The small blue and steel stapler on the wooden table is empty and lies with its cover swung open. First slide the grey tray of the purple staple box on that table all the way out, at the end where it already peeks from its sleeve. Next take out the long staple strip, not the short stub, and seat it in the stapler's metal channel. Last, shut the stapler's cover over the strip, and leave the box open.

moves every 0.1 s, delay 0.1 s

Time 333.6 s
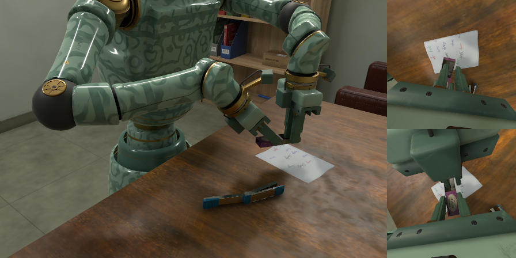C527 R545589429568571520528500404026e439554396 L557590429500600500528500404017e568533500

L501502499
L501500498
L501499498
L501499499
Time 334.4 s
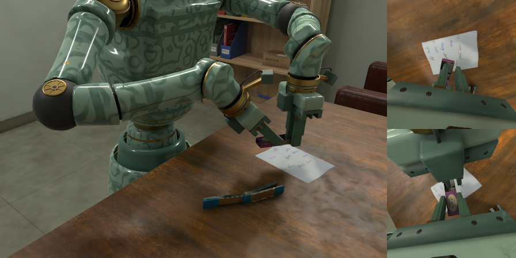C527 R545589428568571519527500404027e439554396 L558591428500600500528500404017e568534500

L501499504500500500500
L500499503
L498499502
L496499500
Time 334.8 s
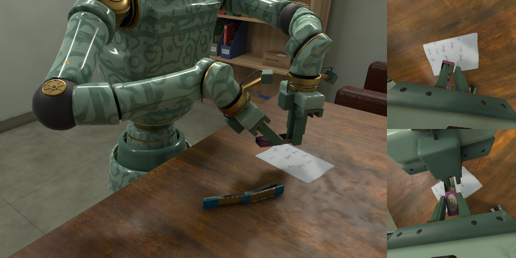C527 R545589429568571520528500404026e439554396 L558591429500600500528500404017e569534501

L495499499
L496500499
L498500500
L499500499
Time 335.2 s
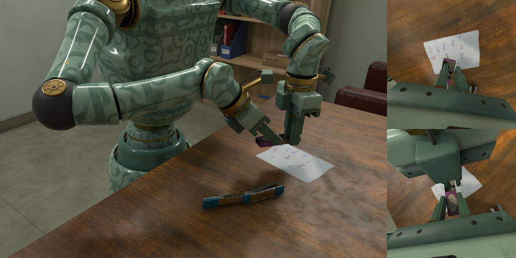C527 R545589429568571520528500404026e439554396 L557591429500600500528500404017e568534500

L500500498500500500494
L500500499
L500501501
hold
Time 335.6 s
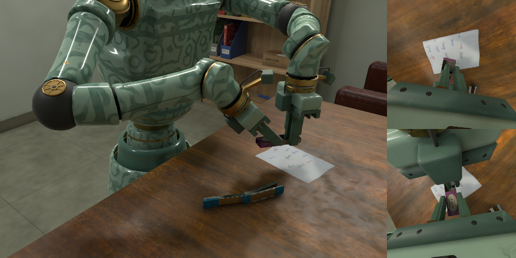C527 R545589428568571519527500404027e439554396 L557591428500600500528500404011e568534500

hold
hold
R499499501500499499500
hold
hold
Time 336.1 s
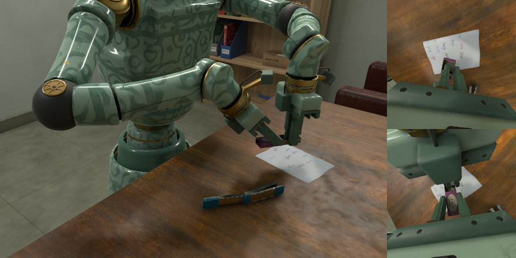C527 R545589428568571519527500404027e439555396 L557591428500600500528500404011e568534500

L500499499498500506500
L500497499496500513500
L501496500495500516500
L500496500494500517500
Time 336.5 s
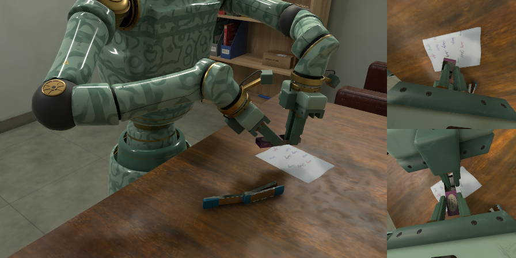C527 R545589428568570519527499404027e439554396 L557590428487599497528500404011e569535502

L500495500494500518500
L500495500494500518500
L500495499494500518500
L500495499495500518500
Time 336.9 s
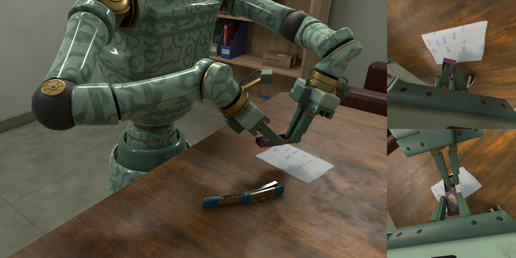C527 R545589428569570519527499404027e439554396 L557589429462592489527500404011e573540506

L501495500495500518500
L501495500494500518500
L502495500494500517500
L501495500495500517500
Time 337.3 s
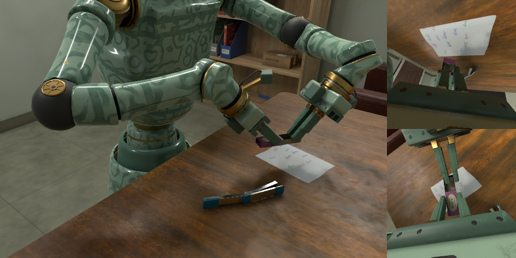C527 R545589428569570519527500404027e439554396 L557588429438577483527500404011e574545508

L501495500495500518500
L501495500494500517500
L502496500496499510500
hold
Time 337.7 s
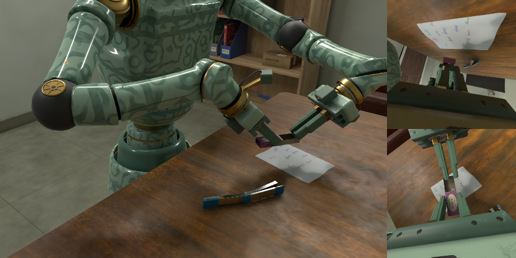C527 R545589428568570519527500404027e439555396 L558586429422558478527500404011e571547507

hold
L499499499500500500496
hold
hold
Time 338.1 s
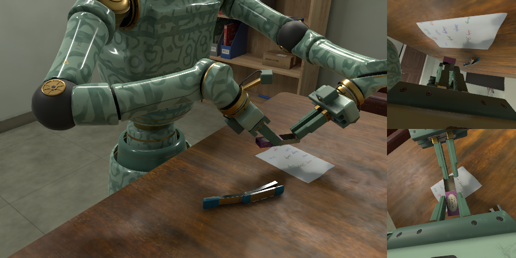C527 R545589428569570519527499404027e439554396 L558586429421557478527500404009e571547506

hold
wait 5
L500498501
L500498502
L501498502
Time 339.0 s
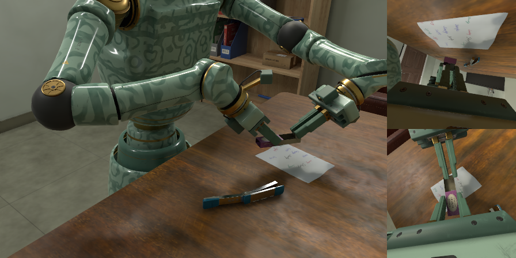C527 R545589428569570519527500404027e439554396 L558586429421557478527500404009e571547507

L502498501
L502498501
L501497501
L501495501
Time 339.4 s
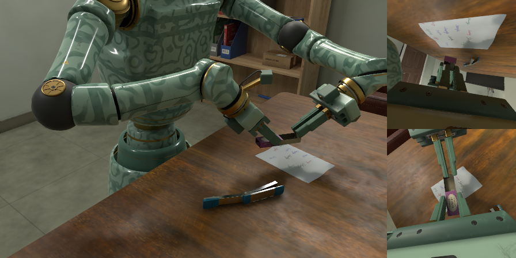C527 R545589428568570520528500404027e439554396 L559585430421557477527500404009e572547508

L500493500
L500489500
L500485501
L500489501
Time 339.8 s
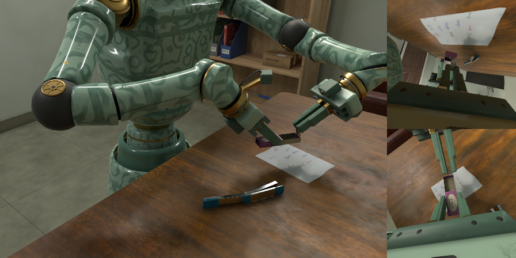C527 R545589429568570520528500404027e439554396 L559581430421557477528500404009e573546508

hold
R500499500
hold
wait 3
R495499491500509500500 L500491503497503496500
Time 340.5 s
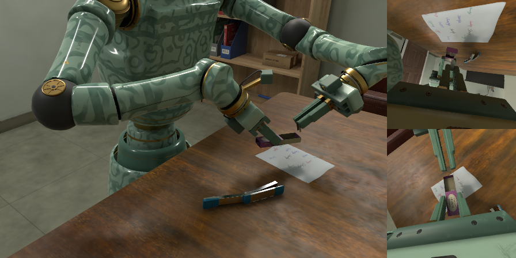C527 R545589428568570520528500404027e439554396 L559580430421557477528500404009e573546509

R490498480500518500500 L501481506494506491500
R485497470500527500500e484503503 L503472510491509486500e514495513
R482497463500533500500 L504467512489512483500
R480498459500536500500 L504467512488514481500
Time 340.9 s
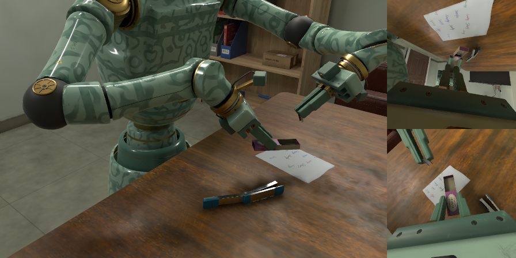C527 R541588421571570503503500400027e434555396 L560572432427565478519488402009e578544512

R479500459500537501500 L504468512489515481500
R478501459500538501500 L505471513490515481500
R477503460499538501500 L505474513491516481500
R475504460499537501500 L505477512492517481500
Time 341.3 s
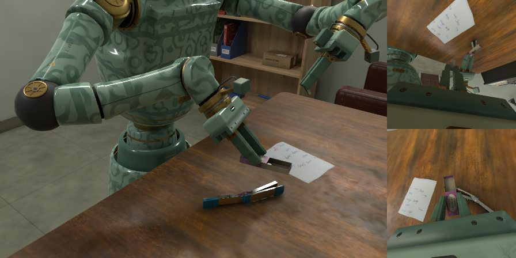C527 R532588403562571466450501413027e430556398 L562558437444581480491470405009e583537516

R475505461500537500500 L505480512493517482500
R474507462500538500500 L505483512494518482500
R474509464500537501500 L505485512495518482500
R477511468500533502500 L504489510497515485500
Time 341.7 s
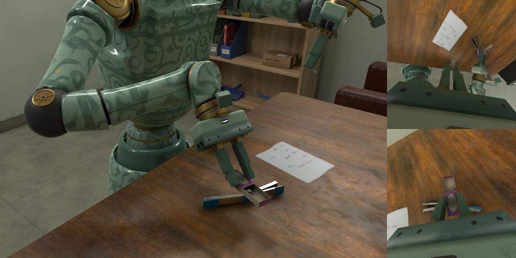C527 R521590385534571438412502453027e434561399 L564549442464592482458467416009e585530518

R481514475500527501500 L502492508498511489500
R488518486499516501500 L501495504499506494500
R495518495499506501500
R499515500
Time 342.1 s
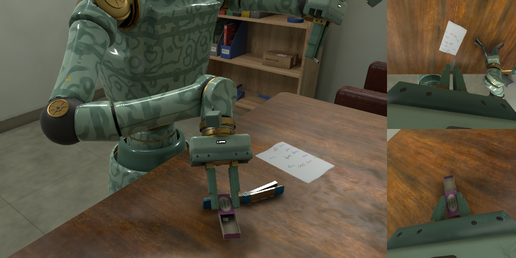C527 R513597374507570429400500491027e438566402 L566546446478596483438473426009e586526518

R500510501
R500504501
R500500501500500500520
hold
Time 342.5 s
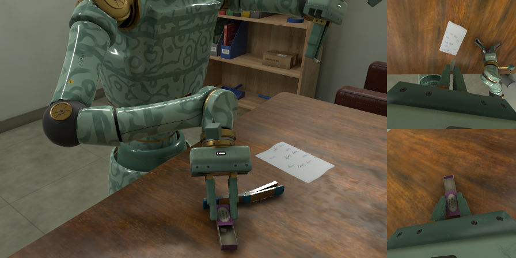C527 R513601374506570429400500491027e438567403 L566546446478596484438473426009e586526518

hold
hold
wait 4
R499491500
R500483501501501499514
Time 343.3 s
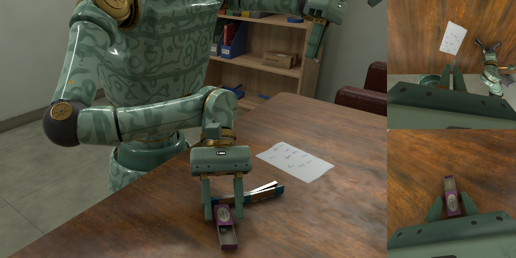C527 R513601374506571429400500491047e438567403 L566546446478596484439473426009e586526518

R506478506505505496500
R514477511510510492500
R522482517515517488500
R528488522519523486500e541499502
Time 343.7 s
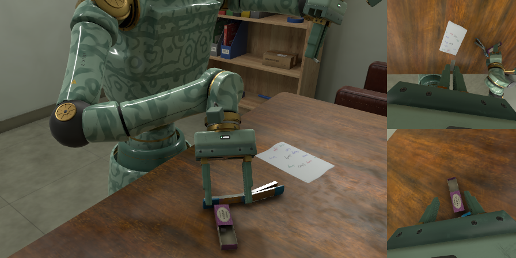C527 R516592377506575435400507499061e443568403 L566546446478596484439473426009e586526518

R532492524521526486500e538476489
R532495525522528487500e532463483
R531500525522529489500e530469489
R531504526521530491500
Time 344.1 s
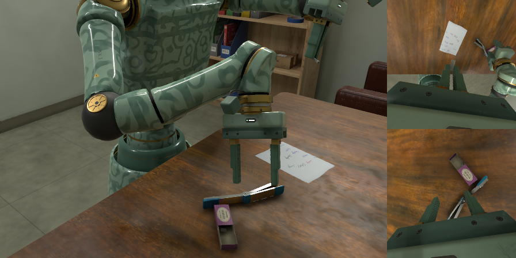C527 R530589386503591459411521541061e460560400 L566546446478596484439473426009e586525518

R531509526521531494500
R530511525521530496500
R525511521517525497500
R518510516512519498500
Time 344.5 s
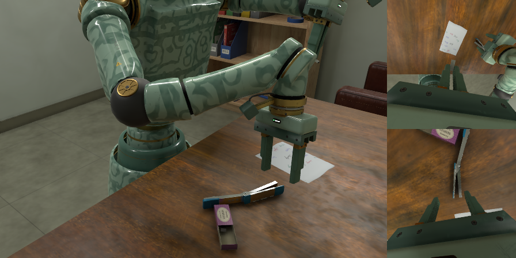C527 R543592397499599488442509581061e474555402 L566546446478596484439473426009e586526518

R509505509507511498500
R503501503
hold
hold
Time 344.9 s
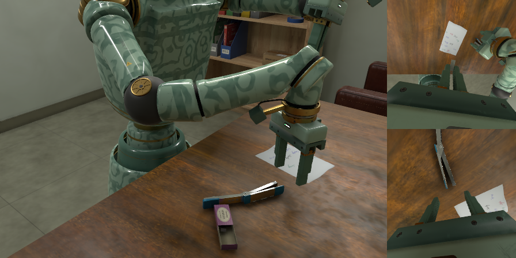C527 R549595401500600500458500591061e478555404 L566546446478596484439473426009e586526518

hold
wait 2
R500510496500501500460
R501520493500502500460
R500518495500501500470
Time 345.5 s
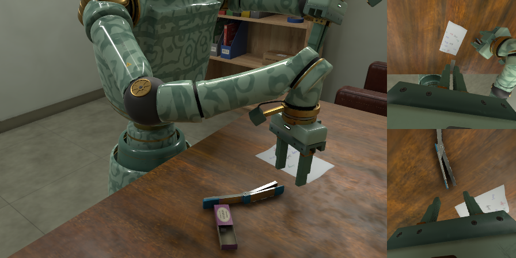C527 R549597400501600500459500591040e478556404 L566546446478596484439473426009e586526518

R499510498
R498505500
R497502499
R495501498e496504501
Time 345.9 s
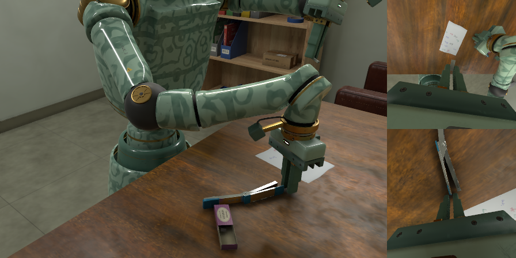C527 R548603399500600500459500591009e477559406 L566546446478596484439473426009e586526518

R493500498
R493499498
R493499497
R495500498
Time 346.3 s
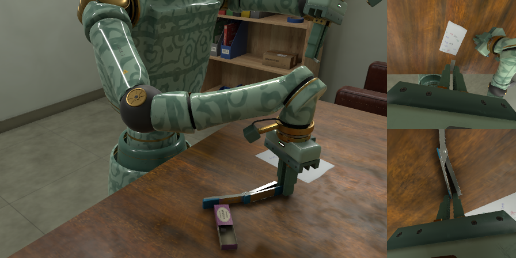C527 R546603398501600500459500591009e475560405 L566546446478596484439473426009e586525518

R496499499
hold
hold
R500500500500500500491
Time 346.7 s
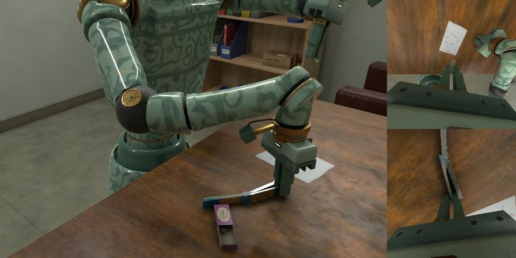C527 R544603397501600500459500591009e473560405 L566546446478596484439473426009e586525518

hold
R499500501
hold
hold
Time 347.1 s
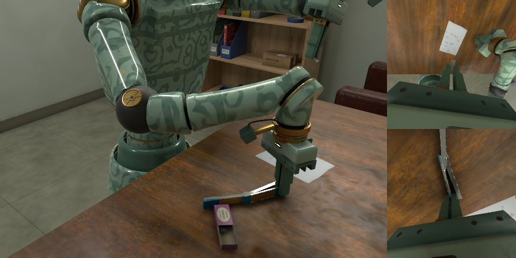C527 R544603397501600500459500591004e473560405 L566546446478596484439473426009e586525518

hold
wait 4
R500493501
R500485502501502500500
R502478506505506497500
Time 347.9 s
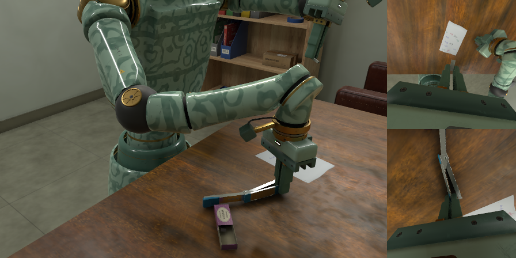C527 R544601398501600500460500592004e473560404 L566546445478596484439473426009e586526518

R504474510510510494500
R507473515516516492500
R510473518520520490500
R511475520523521490500
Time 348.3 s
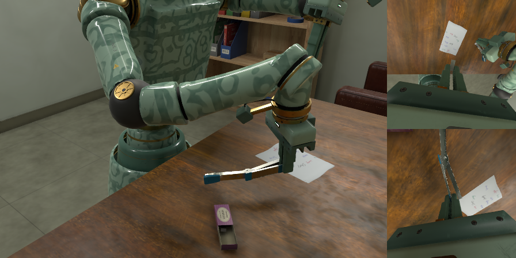C527 R547589404515597520481483597004e470556401 L566546446478596484439473426009e586525518

R511476520524521492500
R511477519525520493500e492509501
R510478519526519494500e491513503
R510480519527518496500
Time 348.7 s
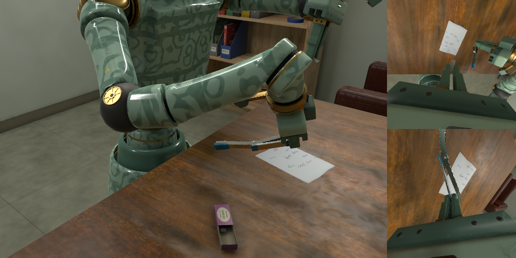C527 R552580411533584543504453588004e467558401 L566546446478596484439473426009e586526518

R510482519529517497500 L499500500
R509484519530515498500 L494503493
R509484518530514499500 L488506485
R509486517530512500500 L482510477501500501500
